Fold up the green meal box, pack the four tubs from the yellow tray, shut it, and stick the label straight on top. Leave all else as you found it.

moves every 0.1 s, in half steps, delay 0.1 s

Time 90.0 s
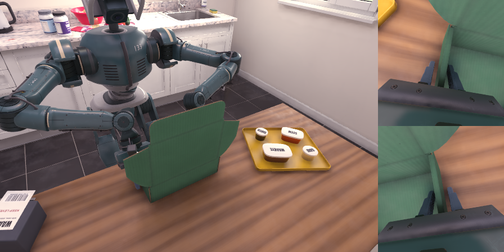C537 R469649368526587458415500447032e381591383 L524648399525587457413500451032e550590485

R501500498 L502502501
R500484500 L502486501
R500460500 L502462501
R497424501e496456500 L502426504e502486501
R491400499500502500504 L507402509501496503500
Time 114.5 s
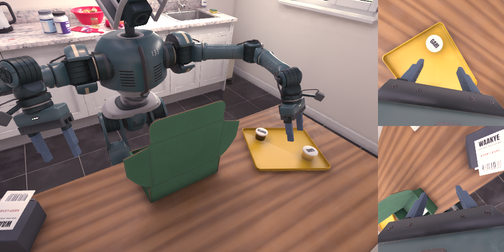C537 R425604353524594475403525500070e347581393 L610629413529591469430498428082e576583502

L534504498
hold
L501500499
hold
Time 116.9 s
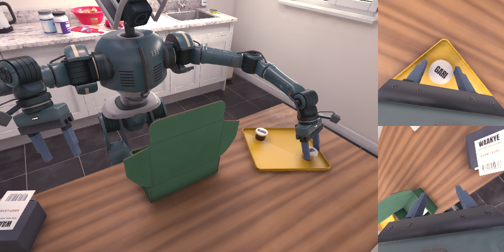C537 R425604353524594475403525500070e347581393 L625646406529589465424500435064e574591491

L500500500500500500497
hold
L500500500500500500497
hold
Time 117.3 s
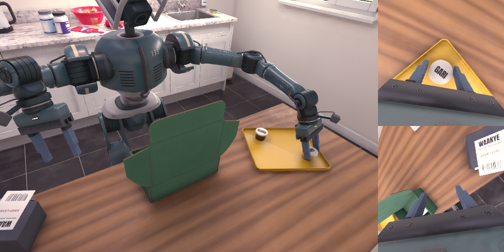C537 R425604353524594475403525500070e347581393 L625646406529589465424500435058e574591491

L500500500500500500497
hold
L500500500500500500497
hold
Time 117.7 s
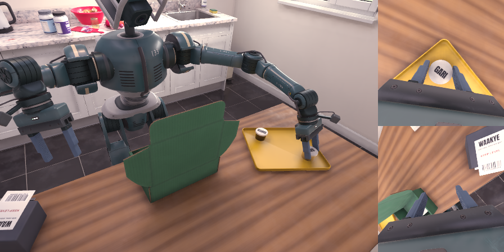C537 R425604353524594475403525500070e347581393 L625646406529589465424500435053e574591491

L500500500500500500497
hold
L500498500
L500486500
L497468500
L486444503
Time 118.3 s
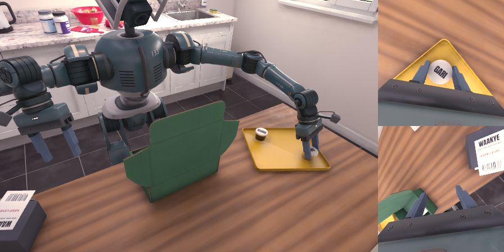C537 R425604353524594475403525500070e347581393 L625645406529589466424500435053e574590491

L467430507
L431436512500502500500
L394452514500504500500
L365468519501506501500
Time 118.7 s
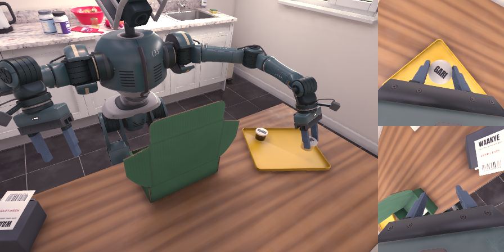C537 R425604353524594475403525500070e347581393 L618632407529589465424500435053e575586496

L351474522501506501500
L344478523501506501500
L343478525500506500500e500484517
L343480528501508501500e499482501
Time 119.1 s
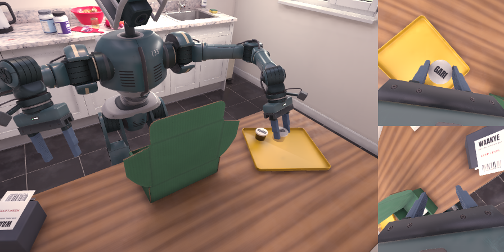C537 R425604353524594475403525500070e347581393 L589626411528589464421500438053e576583505

L344480529501512501500e499480493
L345482530501512501500e497482477
L346484525501512501500
L353488504501510501500
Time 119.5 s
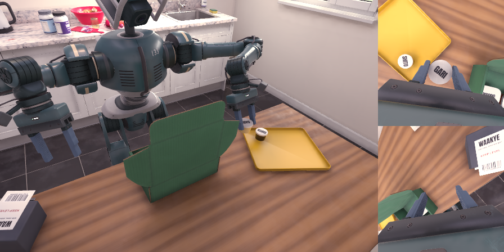C537 R425604353524594475403525500070e347581393 L557622416526589462417500444053e576579504

L360492474501508501500
L366498440
L372502415500502500500
L377504402e419480350
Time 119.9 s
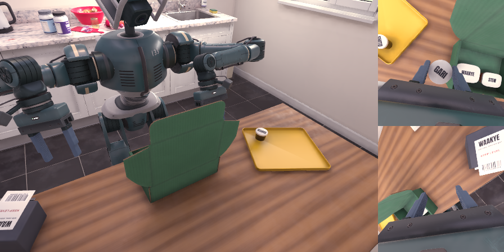C537 R425604354524594475403525500070e347581393 L528620412523589461414500449053e571575482

L378506398
L385508399
L395512401
L421518407
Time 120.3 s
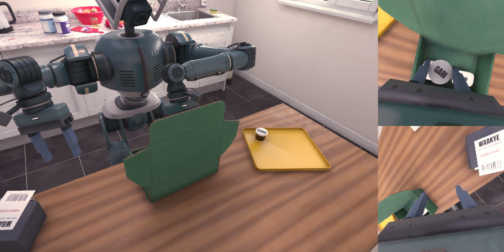C537 R425604353524594475403525500070e347581393 L503621391523589461414500449053e552572453

L450526417
L478526437
L495520458
L502512479
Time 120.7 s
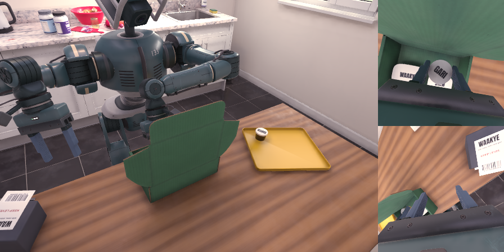C537 R425604353524594475403525500070e347581393 L490625375523589462414500449053e537575441

hold
L501500499
hold
L501502499
L500512500
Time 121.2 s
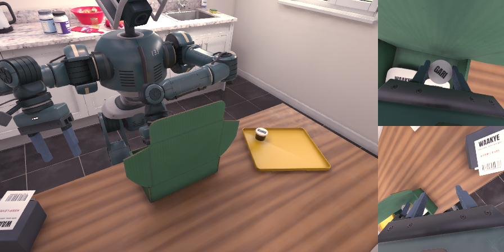C537 R425604353524594475403525500070e347581393 L491627372523589461414500449053e536576440

L500526500
L500548500
L500566500
L500570503
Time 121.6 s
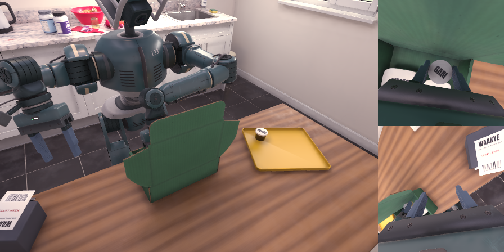C537 R425604353524594475403525500070e347581393 L491632372523589461414500449053e536579440

L499560501
L500540500
L500522500500500500511
L500508500
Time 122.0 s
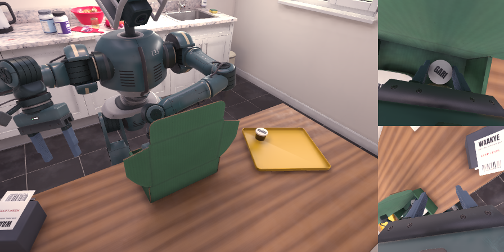C537 R425604353524594475403525500070e347581393 L491645372523589461414500449053e536585439

L500504500
hold
L500498500
L500486500
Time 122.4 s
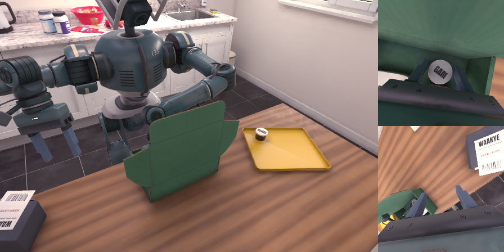C537 R425604353524594475403525500070e347581393 L491646372523589461414500449064e536585439

L500468503
L501442507
L503422517
L512418541
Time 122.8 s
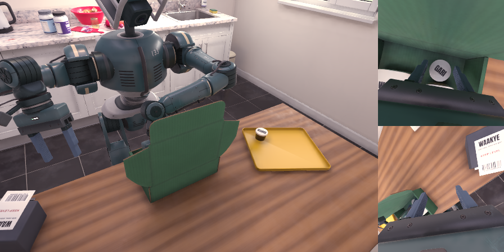C537 R425604353524594475403525500070e347581393 L491640373523589461414500449064e536582440

L526426564500500500504
L554446581
L581468592501500499505
L599486596
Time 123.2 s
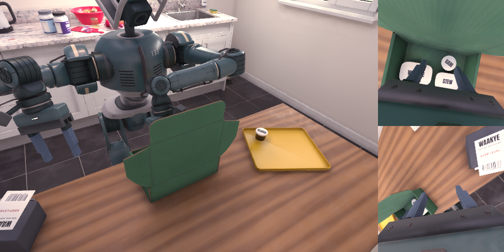C537 R425604353524594475403525500070e347581393 L496624384523589460414499449068e546573447

L608496596501500501504
L612498595
L615500595
L616502591503500500500
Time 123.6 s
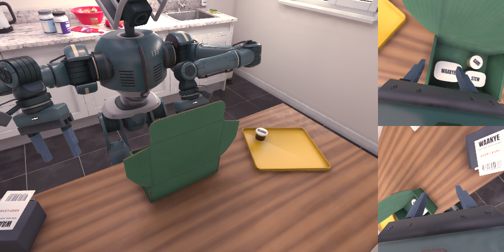C537 R425604353524594475403525500070e347581393 L517622404523589460414499449075e565574470

L618504584506500503503
L624510572510498504500
L629514561513498507500
L632518553514500509500
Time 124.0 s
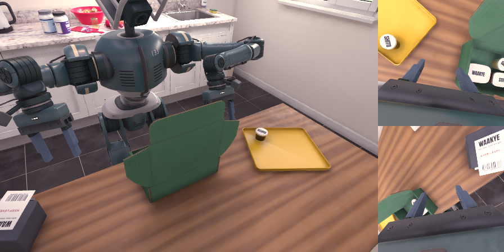C537 R425604354524594475403525500070e347581393 L542623421521590463414500449078e575579501

L634520548517500509500
L628520546517500509500
L618518541515500507500
L592514531511500506500
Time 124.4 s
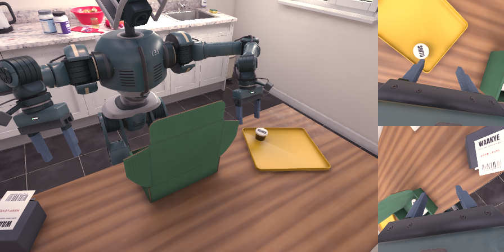C537 R425604354524594475403525500070e347581393 L569627432515595473414499449078e575583519

L562510521508500503500e497494511
L530504510e499492504
Le500500503
L501500501500500500500
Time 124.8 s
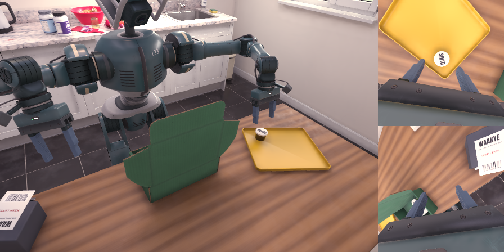C537 R425604353524594475403525500070e347581393 L583629437512597479414500449078e574583523

hold
hold
L500518494
L500540489500500500497
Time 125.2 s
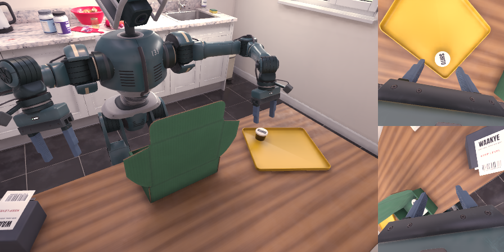C537 R425604353524594475403525500070e347581393 L583629437512597479414500449078e574584523

L502564484
L503574483
L504562487
L503542492500500500497
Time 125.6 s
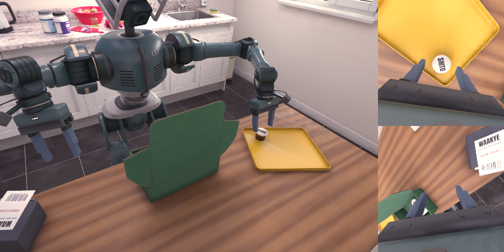C537 R425604353524594475403525500070e347581393 L584640435512597479414500449075e575586520

L501520496
L500506497499500499497
hold
L500500500500500500497
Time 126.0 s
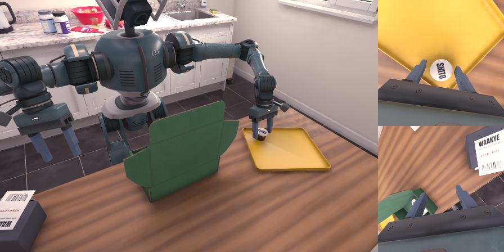C537 R425604353524594475403525500070e347581393 L584646433512597479414500449069e575588519

hold
L500500500500500500497
hold
L500498500500500500497
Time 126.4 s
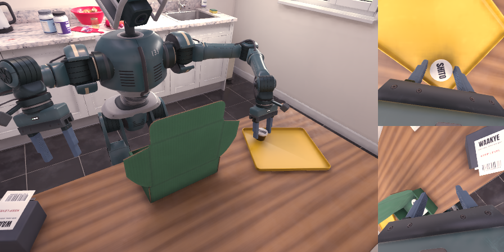C537 R425604353524594475403525500070e347581393 L584646433512597479414500449063e575588519

hold
L500500500500500500497
hold
L500500500500500500497
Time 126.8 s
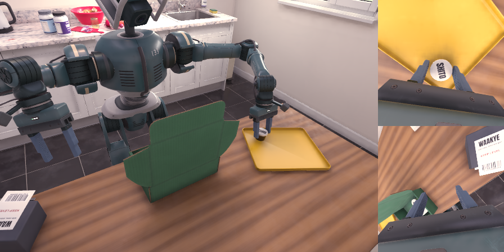C537 R425604353524594475403525500070e347581393 L584646433512597479414500449057e575588519

L500500500
L500500500500500500497
hold
L500500500500500500497
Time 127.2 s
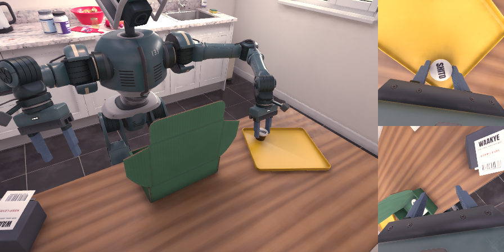C537 R425604353524594475403525500070e347581393 L584646433512597479414500449051e575588519

hold
L500500500500500500497
hold
L500498500
L500486500
L499470499
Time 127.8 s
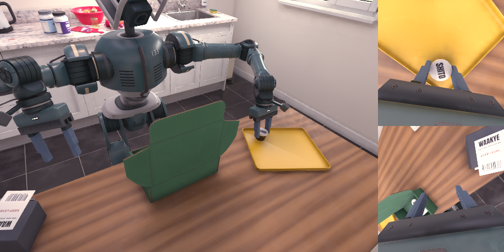C537 R425604353524594475403525500070e347581393 L584646433512597479414500449049e575588519

L492446497
L477432494e500480494
L448432487e502476482
L417442478e502474465
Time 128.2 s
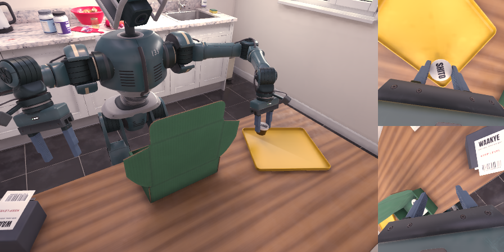C537 R425604353524594475403525500070e347581393 L582636433512597479414500449049e575585519

L390452467
L376460464
L368464464
L369468463501500499500
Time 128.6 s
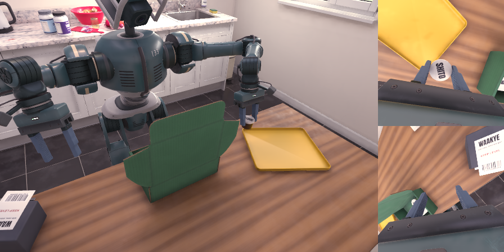C537 R425604353524594475403525500070e347581393 L562626426512597479414500449049e576580509

L376474456
L382484445e473468386
L391496425e461470379
L401504410
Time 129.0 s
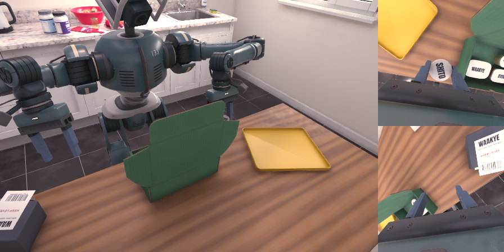C537 R425604353524594475403525500070e347581393 L535620417513597479414501449049e572575488

L412512401
L428516403
L455522410
L480526422
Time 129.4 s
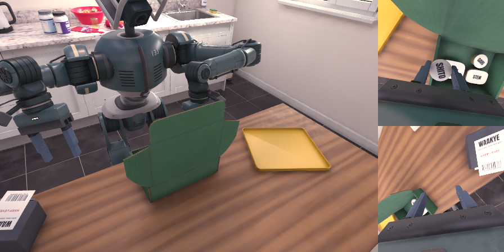C537 R425604353524594475403525500070e347581393 L517622398512597480414500449049e561572463

L497524442
L503518463
L504510482
hold
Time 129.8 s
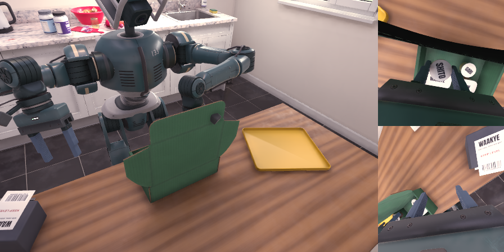C537 R425604353524594475403525500070e347581393 L514627385512597480414500449049e554575454

hold
hold
L501512499
L501528499
L500550500
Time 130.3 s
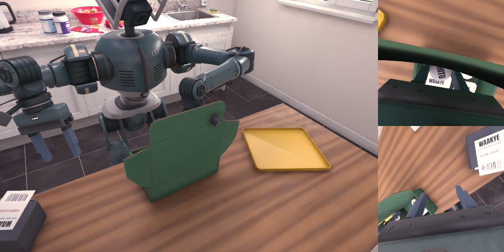C537 R425604353524594475403525500070e347581393 L514628384512597479414500449049e554576454

L500564500
L500568500
L500560500
L501542501
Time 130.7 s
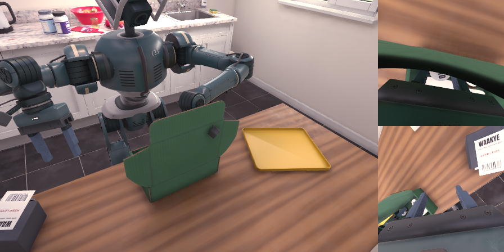C537 R425604353524594475403525500070e347581393 L514640384512597479414500449049e554582453

L500522500500500500511
L500508500
hold
hold
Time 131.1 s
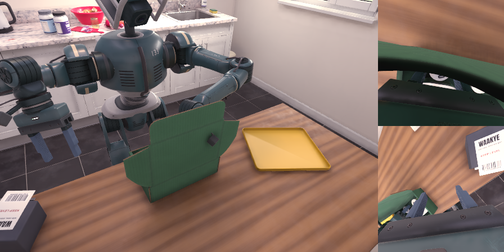C537 R425604353524594475403525500070e347581393 L514646384512597480414500449060e554585453

L500498500
L500486500
L501468501
L500444508
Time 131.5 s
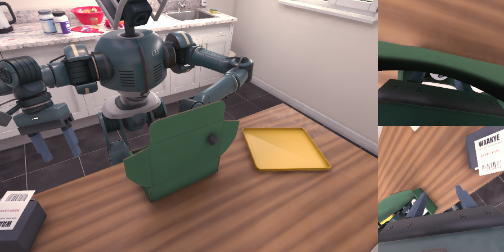C537 R425604353524594475403525500070e347581393 L514644384512597480414500449060e554584453

L498424518500498500500
L497414545500494503500
L498414572503486506497
L502420593507470513500
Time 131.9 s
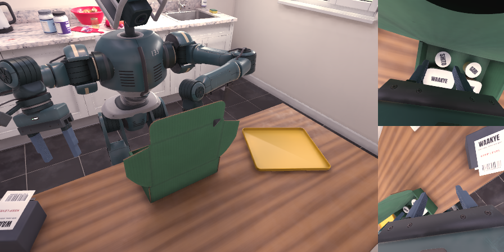C537 R425604353524594475403525500070e347581393 L514629391511597480415499447060e556577456

L503426603511452520500e537462564
L511436595514438526497
L520444575515430530500
L533454546517426534497
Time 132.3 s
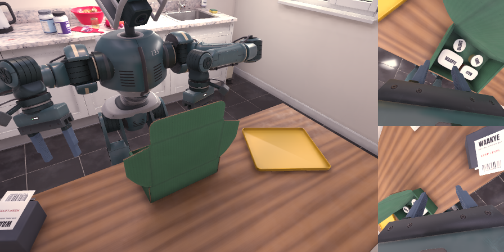C537 R425604354524594475403525500070e347581393 L515614410502599488439492421054e563570469

L545458520517424534500
L551462504517424531500
L552464496517426531497
L552466494515426533500
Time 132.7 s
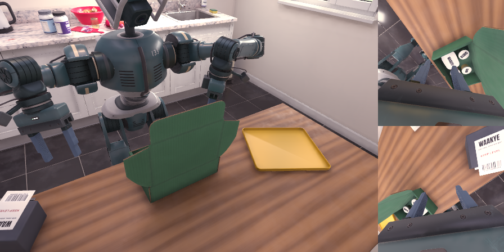C537 R425604353524594475403525500070e347581393 L524605414482598496491494401048e569570479

L554466492515426533500e512500536
L554464492514426531500
L555462491515426530500
L555464491515428530500
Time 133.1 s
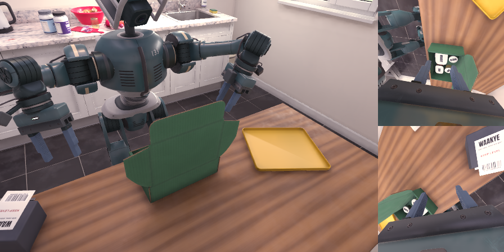C537 R425604353524594475403525500070e347581393 L536598413462592490542508410048e571571486

L557464489515428533497
L554466489514430531500
L550468491512434527500
L538476491511450520500
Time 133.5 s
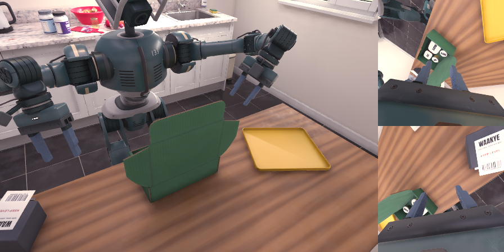C537 R425604353524594475403525500070e347581393 L547591411450583477577530443045e573572492

L527484493508466514500
L513492496504484507500
hold
hold
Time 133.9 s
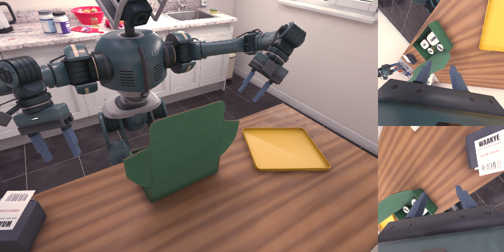C537 R425604353524594475403525500070e347581393 L552588410448580470583540462045e573572495

L500500500499500499500
hold
hold
B499499500
B490497500
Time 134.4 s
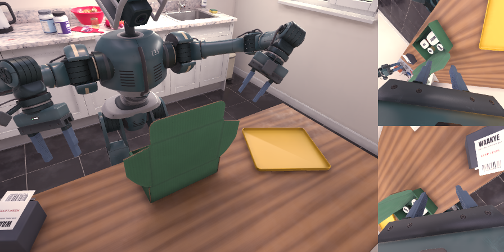C537 R425604353524594475403525500070e347581393 L552588410448580470584539462045e574572495

B476492501
B462488502
B458486502
B464488501
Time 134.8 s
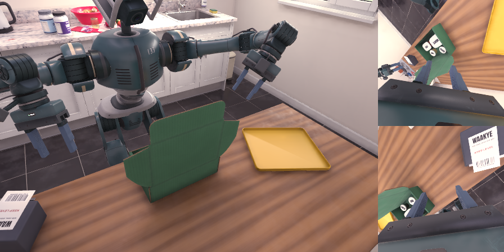C537 R419604359524594475403525500070e341581398 L546588416448580470584540462045e567572502

B479493501
hold
hold
hold
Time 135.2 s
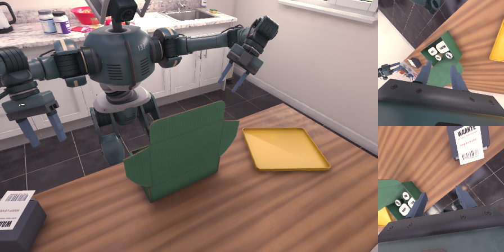C537 R410604367524594475403525499070e333581405 L537587424449580469584539462045e559572509

hold
hold
hold
hold
R500504500 L500504500
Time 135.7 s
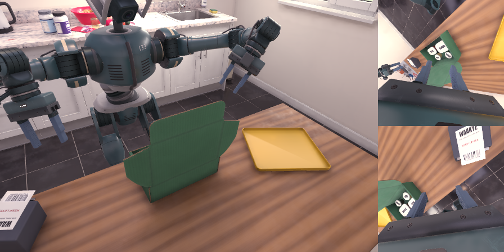C537 R411604366524594475403525500070e333581405 L538588423449580469584539462045e559572509

R500518500e500518500 L500516500e500518500
R500534500e500536500 L500534500e500534500
R500548500e499546501 L500550500e501546501
R500550500e497542503 L500550500e500544503
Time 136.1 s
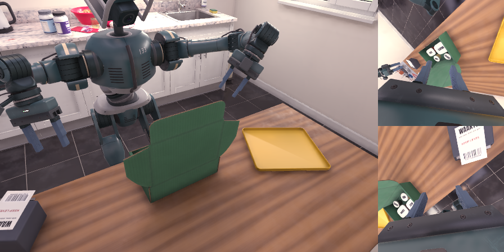C537 R411609366524594475403525500070e333584405 L538593423449580469584539462045e559575509

R500548500e499542501 L500548500e501546501
R500540500e500542500 L500542500e500542500
R500542500e500542500 L500542500e500542500
R500540500e500542500 L500540500e500542500
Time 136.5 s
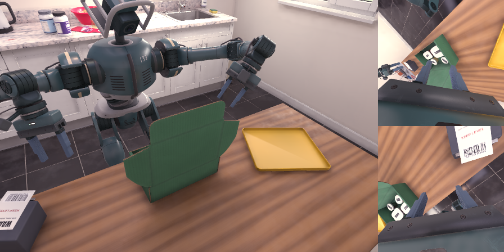C537 R411619366524594475403525500070e333593405 L538602423449580469584539462045e559585509

R500538500e500540500 L500538500e500540500
R500528500e503536497 L500528500e499534499
R500514500e503524497 L500514500e497520497
hold
